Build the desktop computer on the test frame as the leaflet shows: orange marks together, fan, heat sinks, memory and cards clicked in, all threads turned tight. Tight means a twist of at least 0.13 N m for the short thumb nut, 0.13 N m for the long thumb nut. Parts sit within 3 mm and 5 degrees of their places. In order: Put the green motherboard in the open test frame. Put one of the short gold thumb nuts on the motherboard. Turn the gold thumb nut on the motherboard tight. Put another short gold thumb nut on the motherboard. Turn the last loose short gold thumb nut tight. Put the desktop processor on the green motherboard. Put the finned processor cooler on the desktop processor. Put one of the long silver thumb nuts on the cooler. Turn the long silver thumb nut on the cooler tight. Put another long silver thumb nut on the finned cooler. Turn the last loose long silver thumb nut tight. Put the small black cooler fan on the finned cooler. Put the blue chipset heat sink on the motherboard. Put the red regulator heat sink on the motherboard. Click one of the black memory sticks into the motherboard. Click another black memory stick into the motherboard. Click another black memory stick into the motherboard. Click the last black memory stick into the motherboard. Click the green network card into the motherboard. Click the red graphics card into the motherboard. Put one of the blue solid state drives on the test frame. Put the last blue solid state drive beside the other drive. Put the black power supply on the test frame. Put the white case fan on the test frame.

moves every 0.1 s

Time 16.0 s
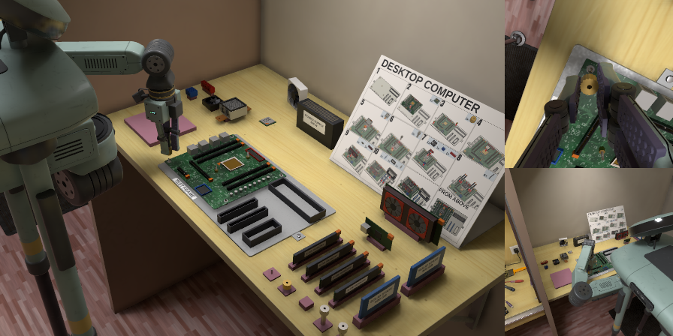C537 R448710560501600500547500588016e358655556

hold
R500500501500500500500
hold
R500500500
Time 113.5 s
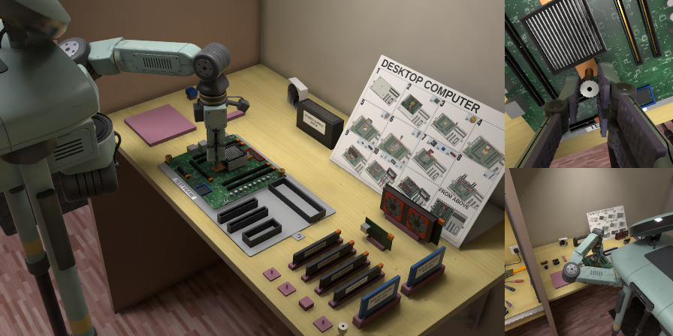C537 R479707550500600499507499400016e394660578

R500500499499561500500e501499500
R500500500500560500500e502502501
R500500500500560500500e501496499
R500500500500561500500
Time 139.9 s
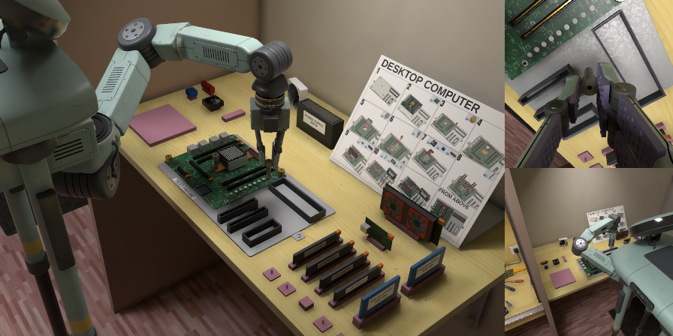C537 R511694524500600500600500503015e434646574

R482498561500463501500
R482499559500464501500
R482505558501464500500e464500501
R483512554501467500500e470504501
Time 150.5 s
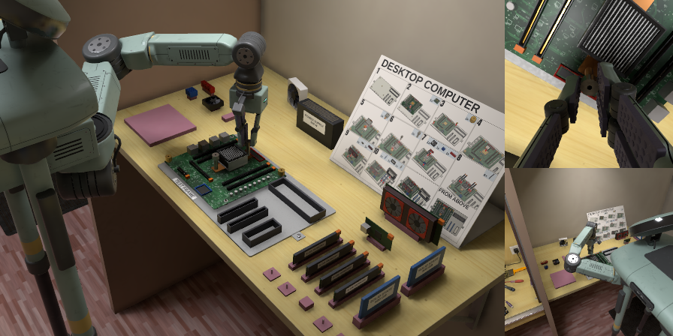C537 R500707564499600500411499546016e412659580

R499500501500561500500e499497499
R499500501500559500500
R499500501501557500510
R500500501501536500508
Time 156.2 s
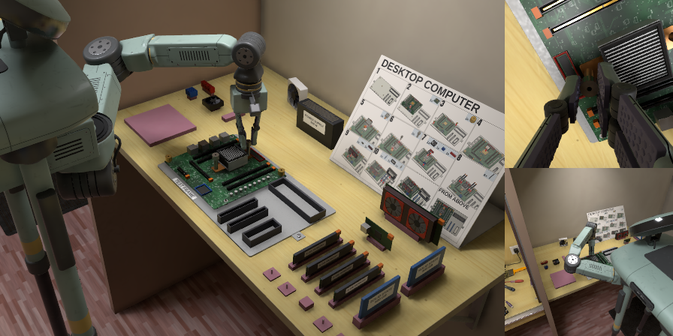C537 R500707564499600499400499491016e412660581

R499499501501560500500
R499499501501560500500e500496499
R500499501501562500500e499496499
R500499501501560500500
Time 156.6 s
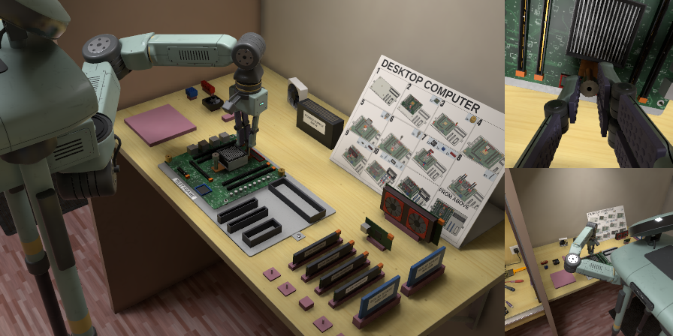C537 R499707564499600500424499565016e412659580

R500499502501555500510
R500499502501536500507
R500500501500513500500
R500500499500502500500
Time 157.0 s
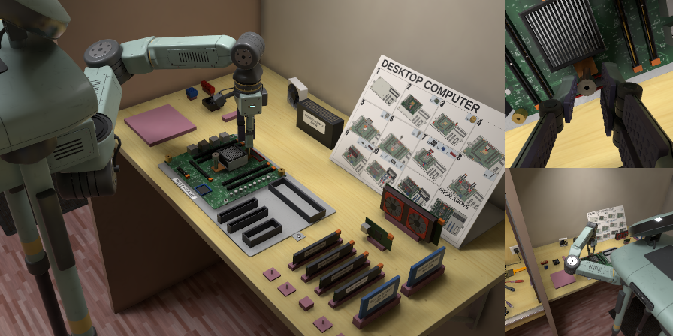C537 R499707565500600501478499598023e413663581

R500500499500496500500
R500500500500475500500
R500500500500452500500
R500500500500442500500
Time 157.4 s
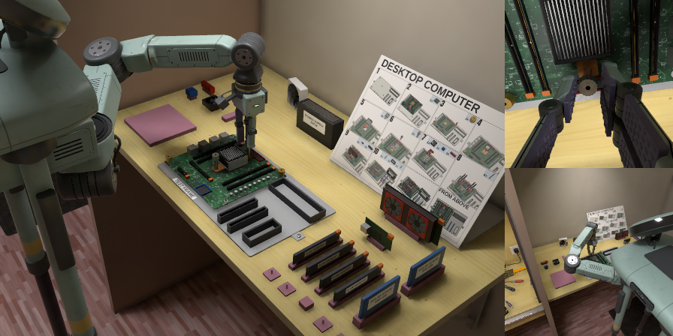C537 R499707564499600501445498584023e412660581

R500500500500440500500
R500500500500441500500
R500500500500439500500e497480494
R500500500500440500500
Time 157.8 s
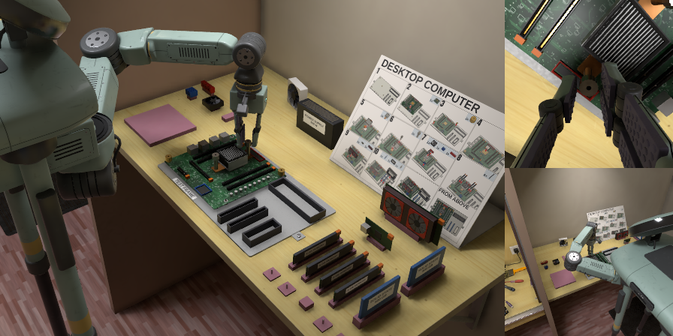C537 R499707564498600500402498522023e412653579

R500500500500439500500
R500500500500439499500e497495498
R500500500500440499500
R500500500499439500500e498503501
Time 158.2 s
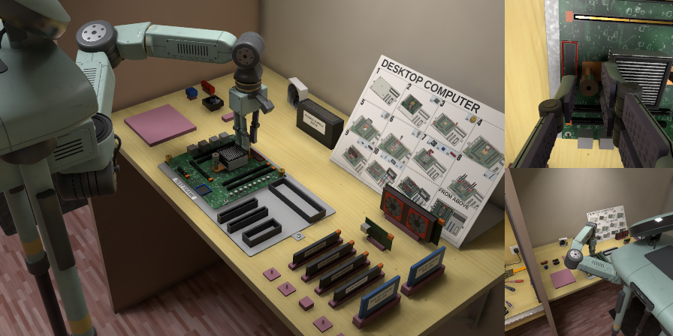C537 R499707564499600499430499429023e410648577

R500499500500439500500e498502501
R500500500500440500500e498505502
R500500500500439500500e498498499
R500500500500439500500e498504501
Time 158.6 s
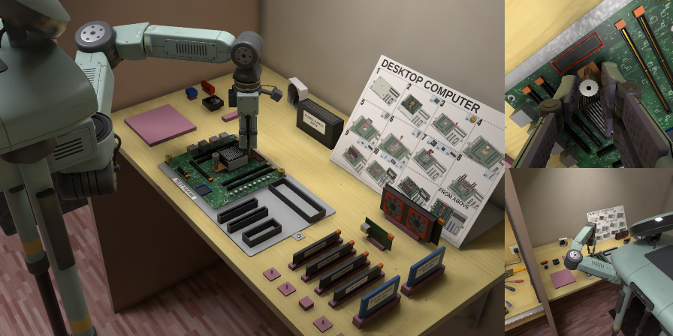C537 R500707564501600498513498401023e410649577

R500500500500440500500e498501500
R500500500500440500500e498498499
R500500500500440500500e499498499
R500500500500439500500e500500500
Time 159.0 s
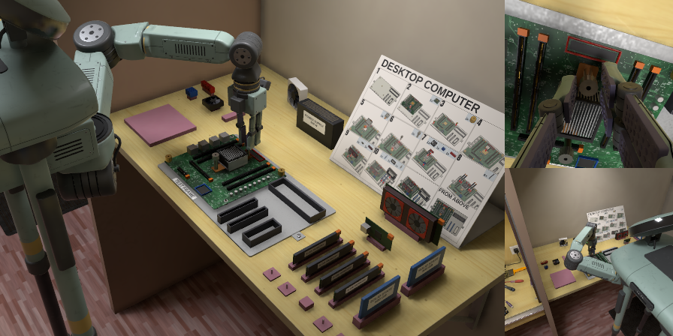C537 R499707564502600500585498447023e409649577

R500500501500439500500e500501501
R500500500500439500500e501501501
R500500500500439500500e501500500
R500500500500439500500
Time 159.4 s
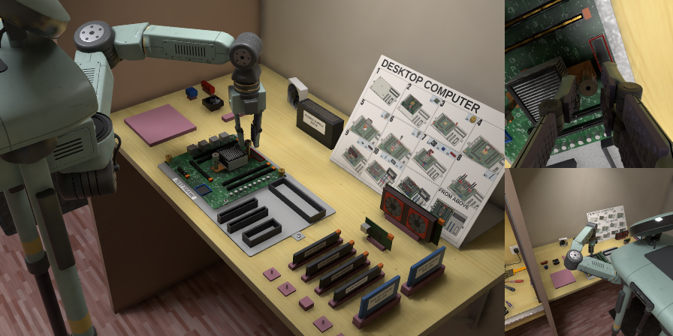C537 R499707564501600501594498534023e409649577

R500500500500444500488
R500500500500464500500e500489496
R500500500500487500500
hold
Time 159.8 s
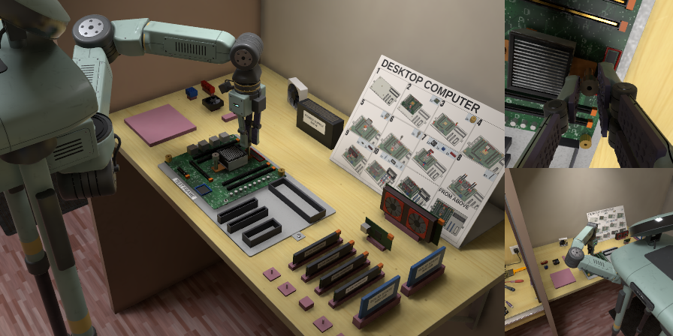C537 R499707564500600502563498578016e410645576

hold
hold
hold
hold
R500500501500525499500
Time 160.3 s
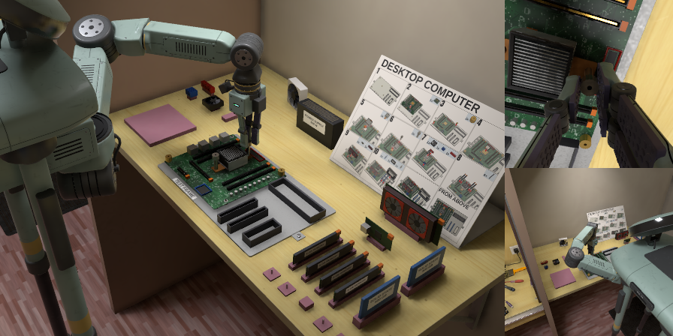C537 R499707564500600502563499578016e410645576

R500500501500550499500
R501500501500561500500
R501500501500562500500
R501500501500562500500e502522507
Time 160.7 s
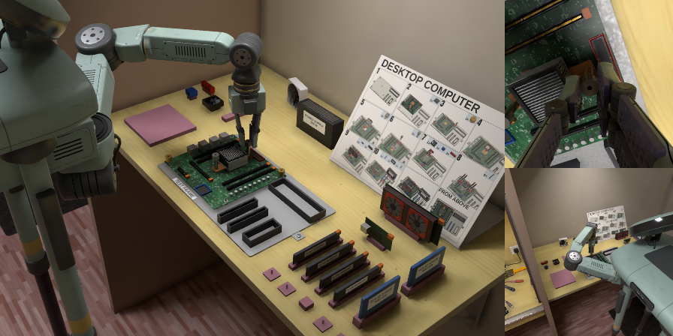C537 R499707564501600500600499509016e410652578

R501500501500561499500
R501500501500560499500
R501500500500560499500
R501500500500561500500e503512503
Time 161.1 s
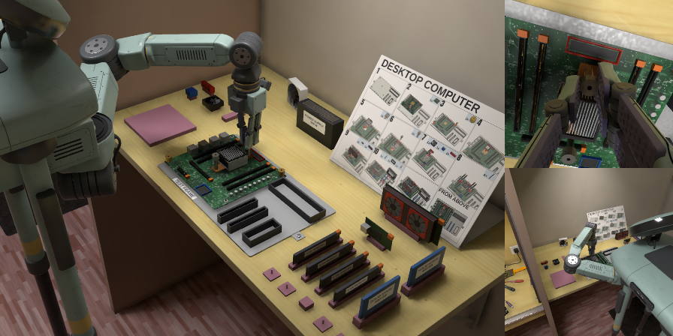C537 R499707564501600499569499428016e411660581

R501500500500561500500e502503501
R500500500500561500500
R500500500500561500500e502496499
R500500500500560500500e501496499
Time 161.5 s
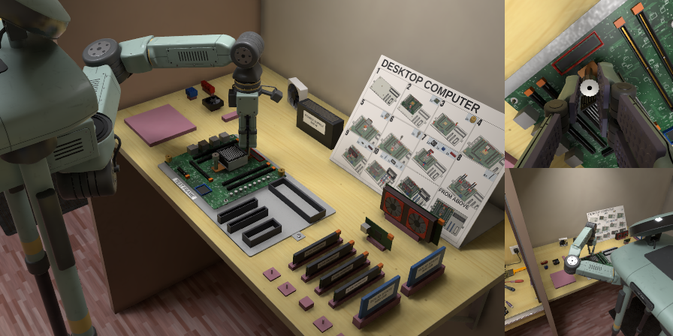C537 R499707564500600499497499400016e412661581

R500500500500560500500e500495499
R500500500500560500500e501495499
R500500500500561500500
R500500500500560500500e501496499
